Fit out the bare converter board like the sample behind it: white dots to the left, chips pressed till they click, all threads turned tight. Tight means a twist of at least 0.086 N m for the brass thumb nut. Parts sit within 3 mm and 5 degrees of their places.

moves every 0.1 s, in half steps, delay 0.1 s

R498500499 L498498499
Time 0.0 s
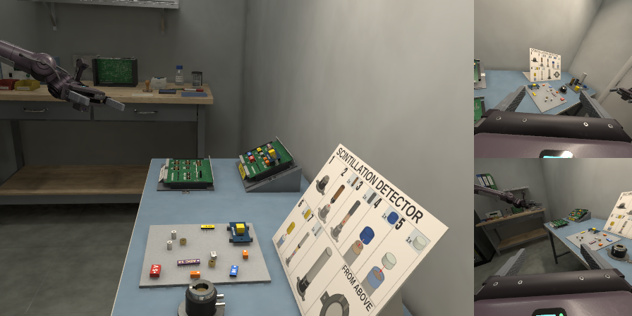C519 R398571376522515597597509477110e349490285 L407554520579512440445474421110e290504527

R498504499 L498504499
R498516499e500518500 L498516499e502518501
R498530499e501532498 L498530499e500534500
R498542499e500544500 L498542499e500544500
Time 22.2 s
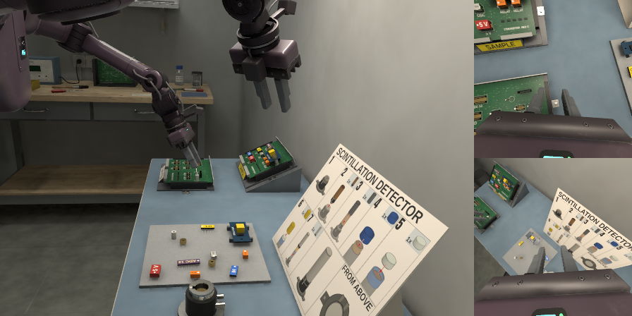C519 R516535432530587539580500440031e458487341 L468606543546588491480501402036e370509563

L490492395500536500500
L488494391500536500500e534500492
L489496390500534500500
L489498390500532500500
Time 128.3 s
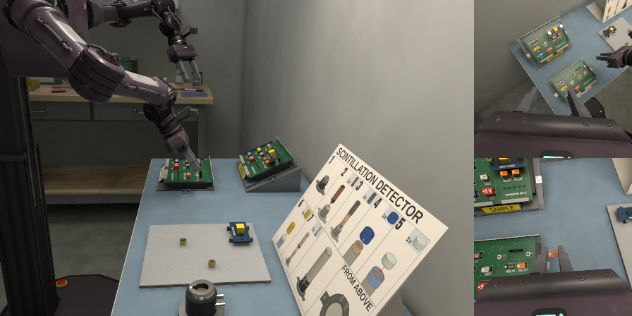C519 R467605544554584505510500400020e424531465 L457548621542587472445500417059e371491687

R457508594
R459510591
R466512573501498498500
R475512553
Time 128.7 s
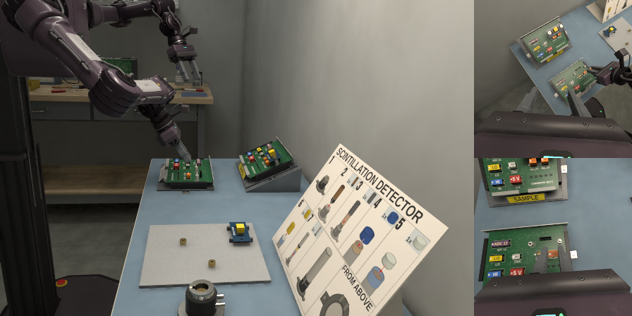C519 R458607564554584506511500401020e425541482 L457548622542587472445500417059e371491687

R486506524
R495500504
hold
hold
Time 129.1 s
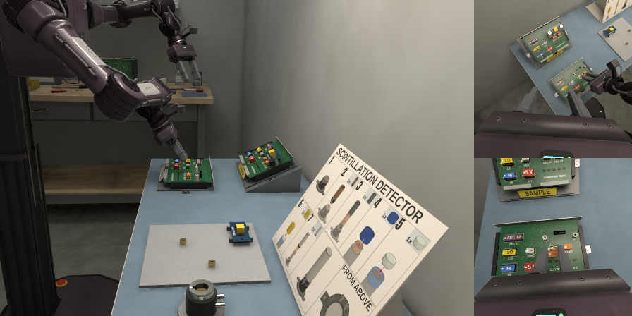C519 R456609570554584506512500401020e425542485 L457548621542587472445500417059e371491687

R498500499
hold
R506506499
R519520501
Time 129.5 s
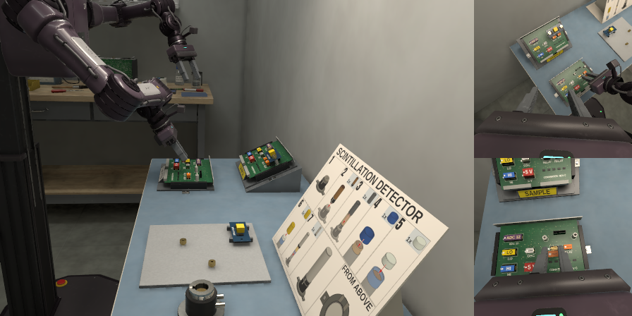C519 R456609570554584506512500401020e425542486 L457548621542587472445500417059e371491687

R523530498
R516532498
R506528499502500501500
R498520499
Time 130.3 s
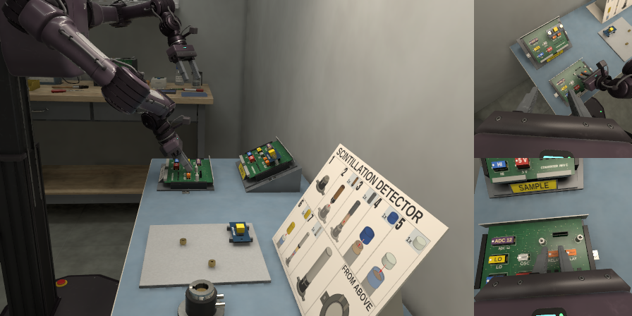C519 R460619570554584506512500401020e429538487 L457547621542587472445500417059e371491687

R499510497
hold
hold
hold
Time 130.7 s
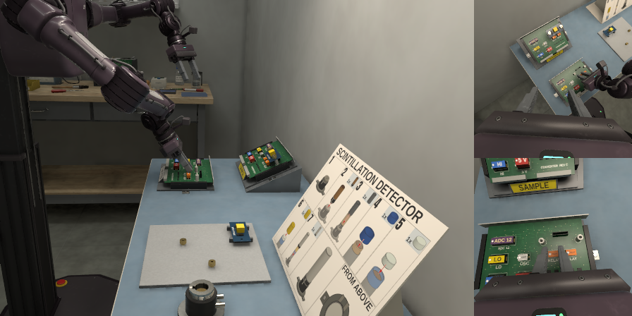C519 R461620570554584506512500401020e429538488 L457548621542587472445500417059e371491687

hold
R497514498
R498522499
R498530499
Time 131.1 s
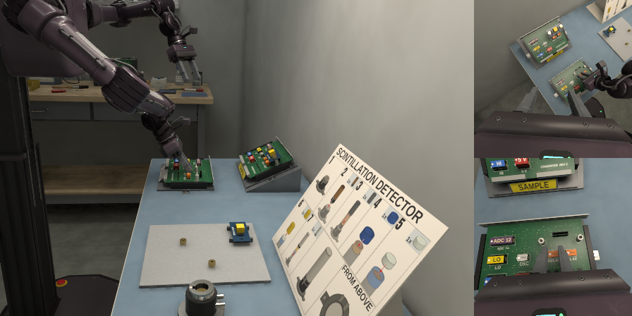C519 R460620570555583506511500401020e429538488 L457547621542587472444500417059e371491687

R498538499
R498538499
R498532499
R497518498
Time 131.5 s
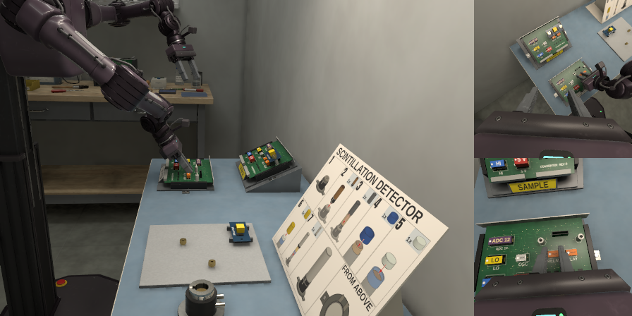C519 R461621570556583506511500401020e430537488 L456547621542587472444500417059e372491687

R497506498
R496498499
R497492501
R497490501
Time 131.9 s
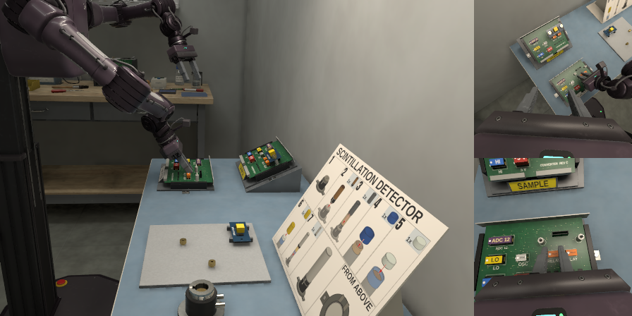C519 R461621570554584506511499401020e429538488 L457548622541587472445500417059e371492687

hold
hold
hold
hold
R497490501500500500510
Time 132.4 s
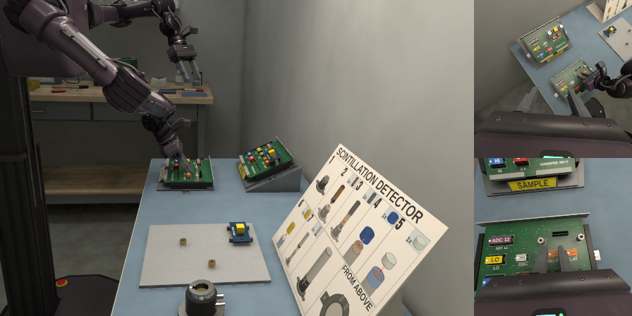C519 R461621570554584506511499401020e429538488 L457547621542587472445500417059e371491687

R497490501500500500506
hold
hold
hold
hold
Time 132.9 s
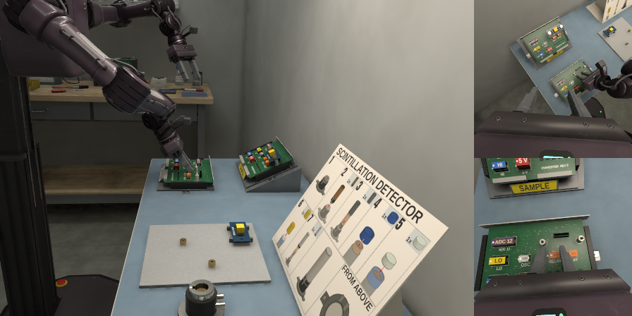C519 R461619570554584506511500401026e429538488 L457547621542587472445500417059e371491687

R496496495
R498486496
R500470493500500500512
R501450488
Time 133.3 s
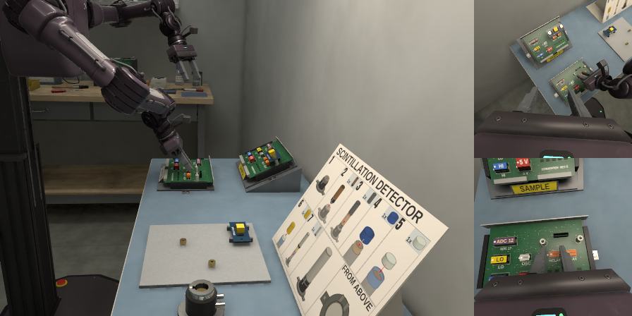C519 R461616570554584506512500401026e428539487 L457548621542587472445500417059e371491687

R510448466
R525462430
R537476404
R541484398
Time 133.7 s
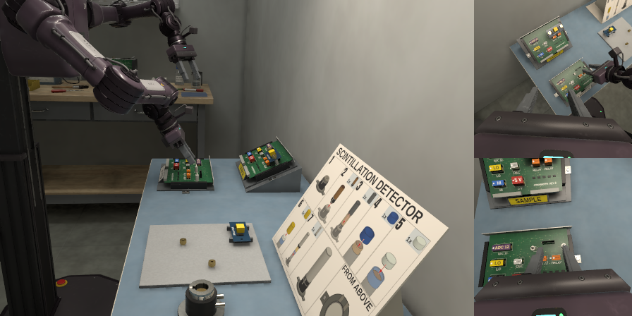C519 R466607557554584506512500401038e427534474 L457548621542587472445500417059e371491687

R541490398
R540494399
R539496398
R539496398
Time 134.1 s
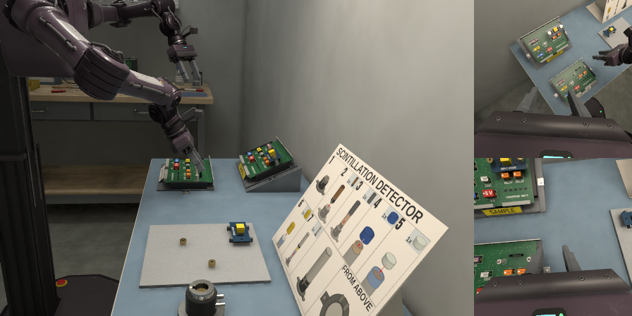C519 R475606534554584506512500401038e422523456 L457547621542587472445500417059e371491687

R539498398
R539500398
R540502399
R540504399
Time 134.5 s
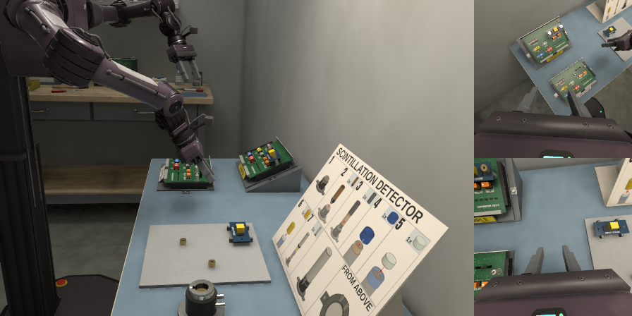C519 R484606512554584506512500401038e413515444 L457547621542587472445500417059e371491687

R539504398
R537506400
R539510401
R539514401e493488493
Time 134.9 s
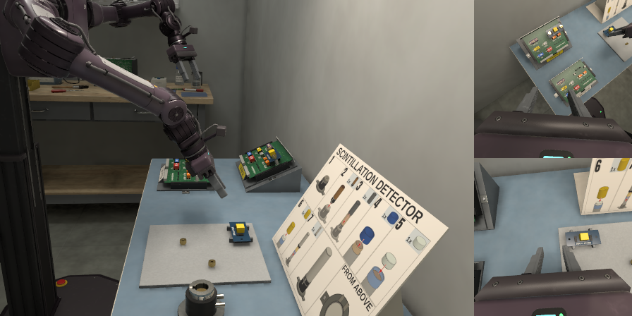C519 R493608490554584506512500401038e407511439 L457547621542587472445500417059e371491687

R534516412
R526516431
R514512457500500500500
R505504482
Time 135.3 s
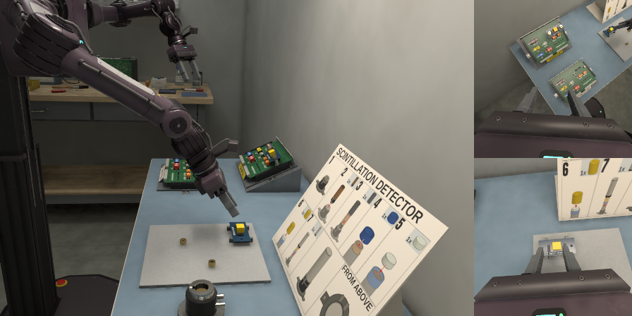C519 R500611474554584507512500401038e407510439 L457547621542587472445500417059e371491687

hold
hold
hold
R511514505
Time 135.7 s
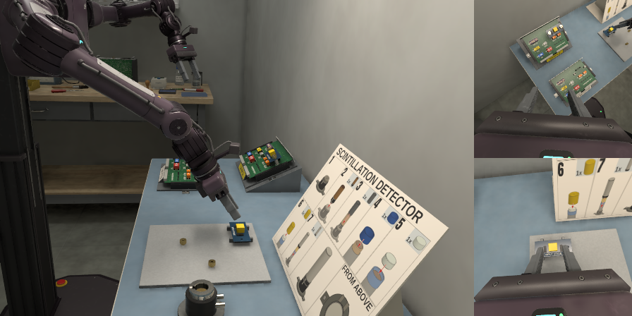C519 R500612474554584506512500401038e407510439 L457547621542587472445500417059e371491687

R523528508
R519534508
R508532503
R500526500
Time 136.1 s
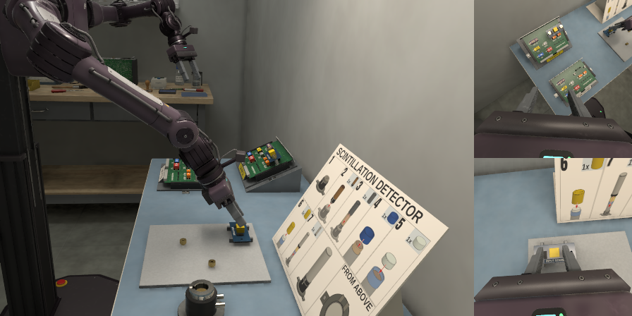C519 R504619475554584506512500401038e411515443 L457548621542587472445500417059e371491687

R498516499
R497506501
hold
hold
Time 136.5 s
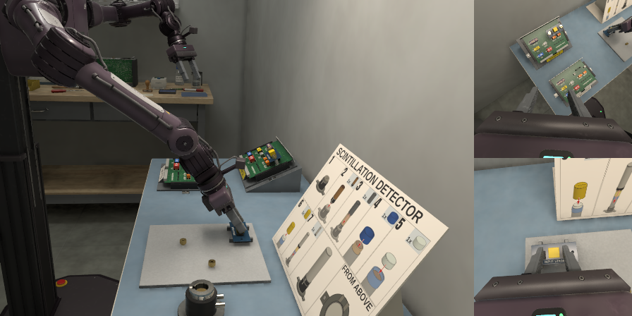C519 R504621475554584506512500401038e412516444 L457547621542587472445500417059e371491687

R499498502500500500462
hold
R498498499
hold
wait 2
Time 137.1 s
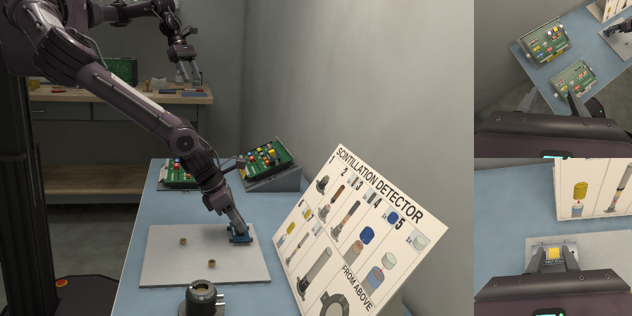C519 R504621475554584506512500401023e412516444 L457547621542587472445500417059e371491687

hold
hold
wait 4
R497488501
R497476501
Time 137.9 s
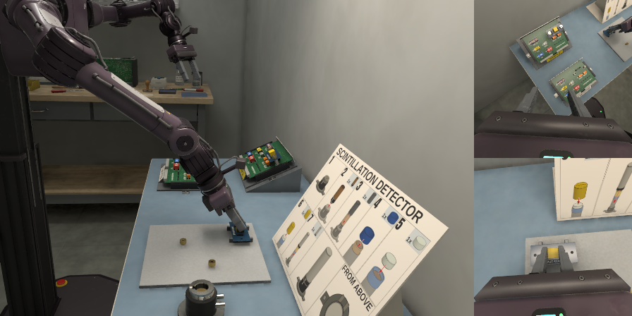C519 R504621475554584506512500401021e412516443 L457547621542587472445500417059e371491687

R497456505
R492442516
R478444543
R465454575
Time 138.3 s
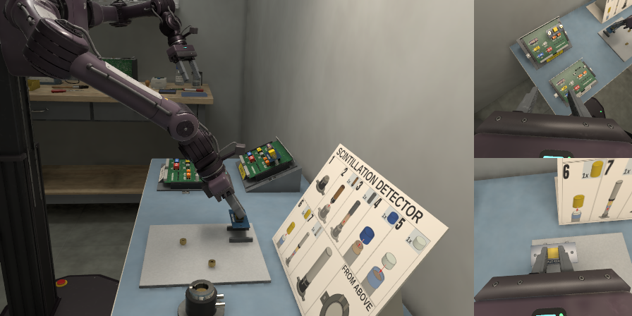C519 R502610479554584506512500401021e409511440 L457547621542587472445500417059e371491687

R459466591
R457476594
R458484597e525504517
R456486598
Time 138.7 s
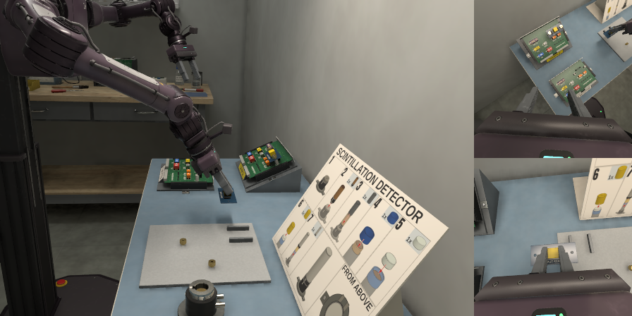C519 R493604500554584506512500401021e411512442 L457548621542587472445500417059e371491687

R456488596
R454492594
R456494596
R456496596
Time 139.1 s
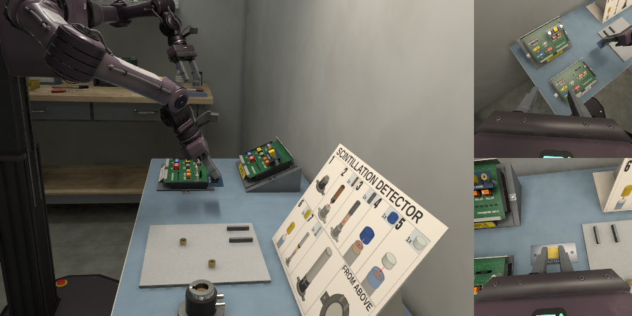C519 R483603521554584506512500401021e418516449 L457547621542587472445500417059e371491687

R454498594
R456498596
R456500596
R454504594
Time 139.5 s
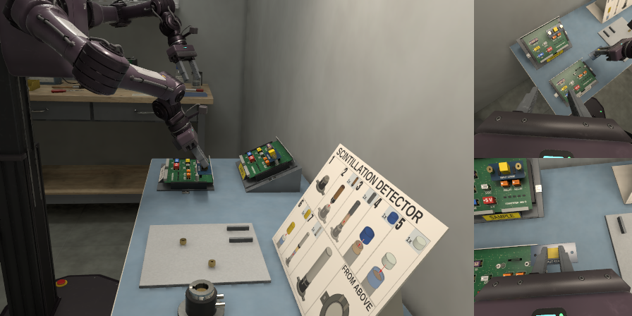C519 R474603543554584506512500401021e426525462 L457548621542587472445500417059e371491687

R454508594
R456512591
R466514573
R475514553
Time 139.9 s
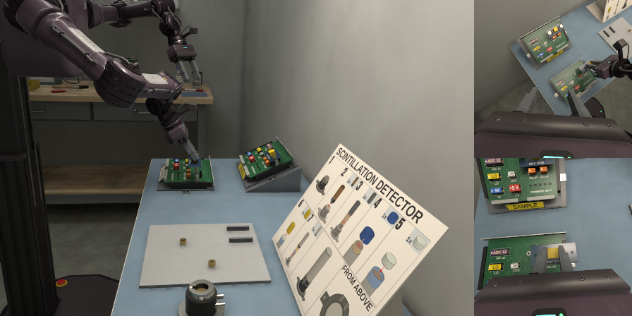C519 R465605562554584506512500401021e429535480 L457548622542587472445500417059e371491687

R485508526501500498500
hold
hold
hold
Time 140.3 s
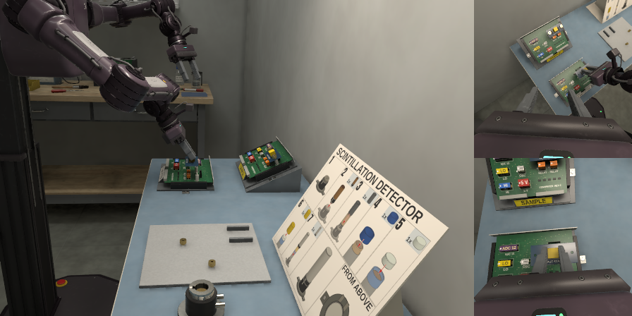C519 R463607566554584506512500401021e429536483 L457547621542587472445500417059e371491687

hold
hold
hold
R498500496
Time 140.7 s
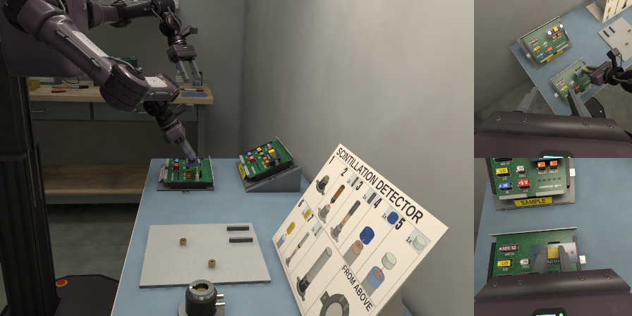C519 R463607566554584506512500401021e429536483 L457548622542587472445500417059e371491687

hold
hold
R499498497
hold
R506502499
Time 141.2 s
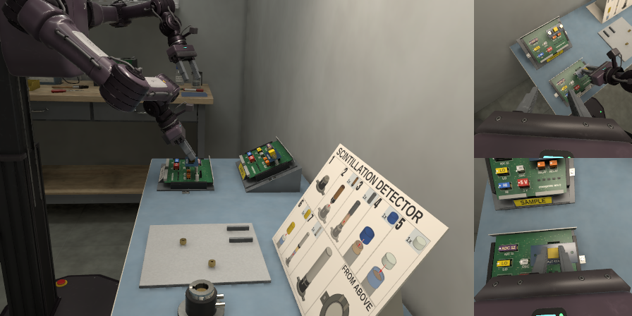C519 R464607566554584506512500401021e429536483 L457548621542587472445500417059e371491687

R520510499
R523514498
R516514498
R503514499
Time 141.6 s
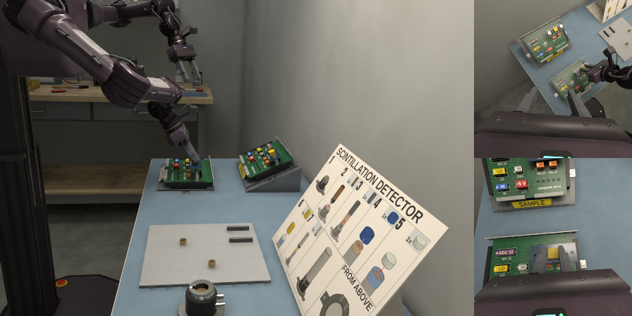C519 R468609566554584506511500401021e431534484 L457548621542587472445500417059e371491687

R500510500500500500500
R498506499
R497504498
R498504496
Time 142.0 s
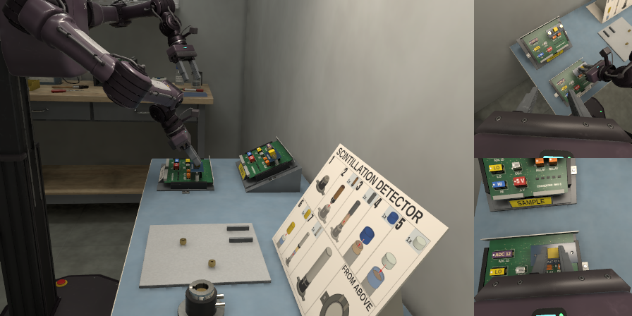C519 R468612566554584506512500401021e431534484 L457548621542587472445500417059e371491687

R499506497
R498506499
hold
hold
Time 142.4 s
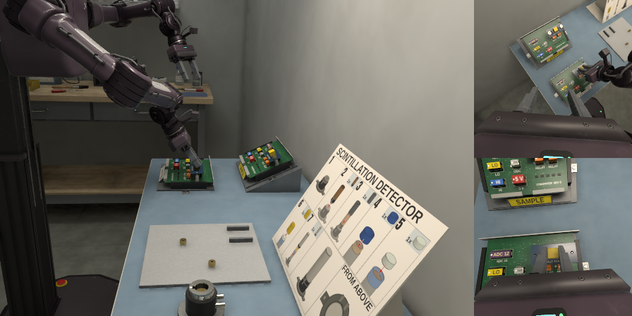C519 R468613566554584506512500401021e431534484 L457548621542587472445500417059e371491687

hold
R499502497
R499506497
R498508499
R498506499
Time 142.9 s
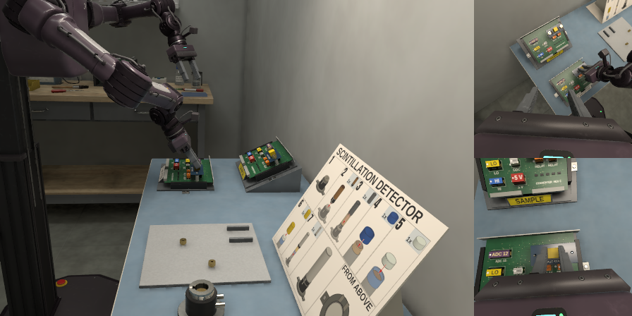C519 R468614566554584506512500401021e431534484 L457547621542587472445500417059e371491687

R498504499
R498504496
hold
hold
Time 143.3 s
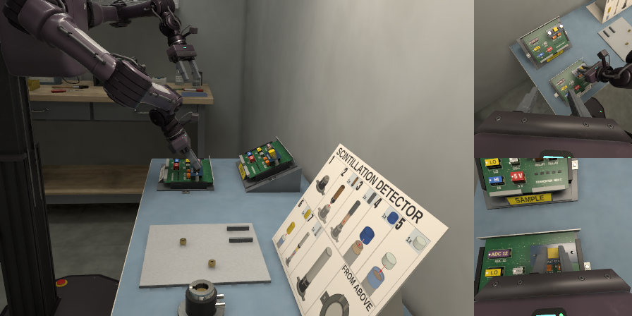C519 R468615566554584506512500401021e431534484 L457547621542587472445500417059e371491687

hold
R499504497499500502510
R499504497499500502506
R498504496500500500500
hold
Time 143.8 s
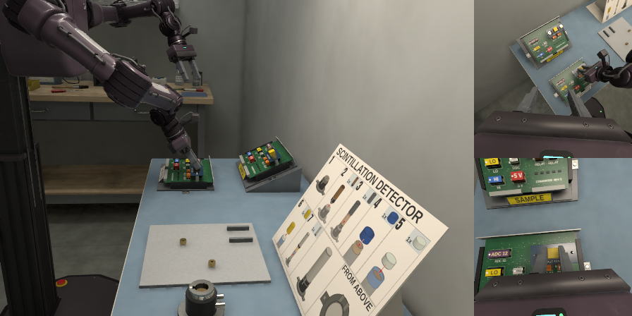C519 R468615566554584506512500401022e431534484 L457547621542587472445500417059e371491687

hold
hold
R498492499
R498482499
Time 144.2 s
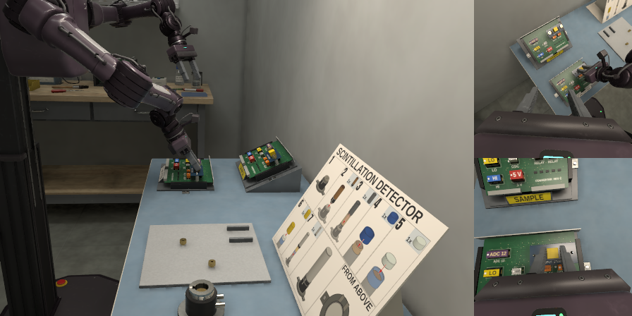C519 R468616566554584506512500401027e431534484 L457548621542587472445500417059e371491687

R498472496500498500500
R497462493501494503500
R498462482499486509505
R497472462498476513500
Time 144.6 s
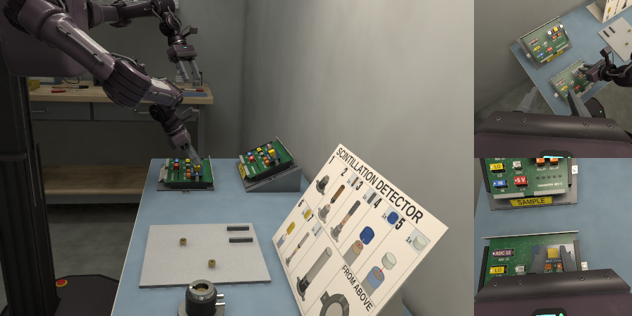C519 R468609565552585508515500401027e431532481 L457548622542587472445500417059e371491687

R496482437496470517500
R497488414493468517500
R498492402494470516500
R498496395494472516500
